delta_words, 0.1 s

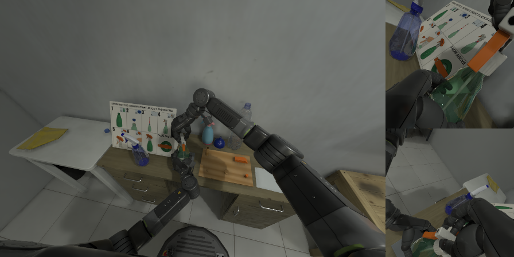R -53 458 396, 0 100 1, -97 0 -26, 10, tips 16 31 124, 25 55 125, 4 55 125, -12 55 122, -28 52 109. L -48 616 425, 29 37 88, 95 1 -32, 62, tips 18 -12 124, 22 -89 126, 5 -89 125, -12 -91 121, -28 -86 109. Base. Head 7 44. Camera 688, 0 70 72, 100 0 0

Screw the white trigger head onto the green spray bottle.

R left 3 down 1 cw 9 close 10t503535484i495481491m501490495r501493497l500500500 L left 1 down 6 near 1 tipnear 1 tipright 1 close 15t500470494i499509501m500517498r500504500l500502500 B500500500
